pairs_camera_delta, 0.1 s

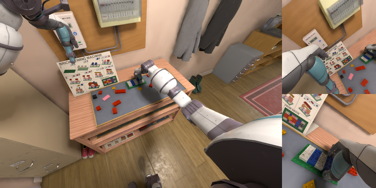R -24 -139 985, -2 64 77, -44 -70 56, 59, tips 22 18 153, 33 97 154, 8 97 154. L -324 -202 479, 0 63 78, 33 73 -59, 119, tips 22 14 152, 30 -130 154, 6 -130 154. Camera 1496, 0 -62 -78

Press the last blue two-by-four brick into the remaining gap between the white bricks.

R: position x=+0 y=+1 z=+0 rotation rx=-0.3 ry=+0.0 rz=-0.1 grip=-1 thumb thumb_x=+0 thumb_y=+0 thumb_z=+0 index index_x=+0 index_y=+0 index_z=-1 | L: position x=+0 y=-1 z=-2 rotation rx=+0.1 ry=+0.0 rz=+0.1
